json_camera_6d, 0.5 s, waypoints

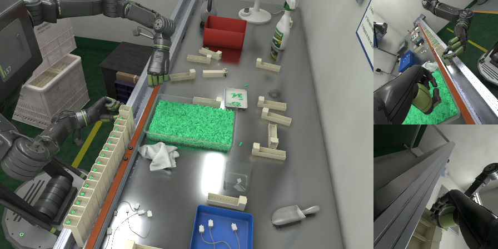R -221 -39 1142, 99 10 -10, 14 -67 73, 0, tips 15 40 124, 23 53 125, 7 53 125, -10 43 56, -22 42 51. L -123 -151 1203, -4 72 69, 18 -68 72, 0, tips 18 -38 106, 19 -55 108, 6 -44 66, -10 -42 59, -22 -40 54. Base. Camera 870, 4 -72 -69
{"right": {"position": [-0.221, -0.039, 1.142], "rotation": [-0.009, 0.734, 0.679, 0.138, -0.672, 0.728], "gripper": 0.000, "thumb": [0.015, 0.040, 0.124], "index": [0.023, 0.053, 0.125], "middle": [0.007, 0.053, 0.125], "ring": [-0.010, 0.043, 0.056], "little": [-0.022, 0.042, 0.051]}, "left": {"position": [-0.123, -0.151, 1.203], "rotation": [-0.984, -0.150, 0.100, 0.175, -0.675, 0.716], "gripper": 0.000, "thumb": [0.018, -0.038, 0.106], "index": [0.019, -0.055, 0.108], "middle": [0.006, -0.044, 0.066], "ring": [-0.010, -0.042, 0.059], "little": [-0.022, -0.040, 0.054]}, "base": [0.000, 0.000, 0.000]}

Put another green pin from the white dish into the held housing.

{"right": {"position": [-0.221, -0.032, 1.148], "rotation": [-0.011, 0.733, 0.680, 0.138, -0.672, 0.727], "gripper": 0.000, "thumb": [0.017, 0.051, 0.120], "index": [0.022, 0.047, 0.122], "middle": [0.006, 0.047, 0.122], "ring": [-0.010, 0.042, 0.056], "little": [-0.022, 0.042, 0.051]}, "left": {"position": [-0.123, -0.151, 1.203], "rotation": [-0.984, -0.149, 0.100, 0.175, -0.676, 0.716], "gripper": 0.000, "thumb": [0.018, -0.040, 0.105], "index": [0.020, -0.053, 0.107], "middle": [0.006, -0.044, 0.066], "ring": [-0.011, -0.042, 0.059], "little": [-0.021, -0.040, 0.054]}, "base": [0.000, 0.000, 0.000]}
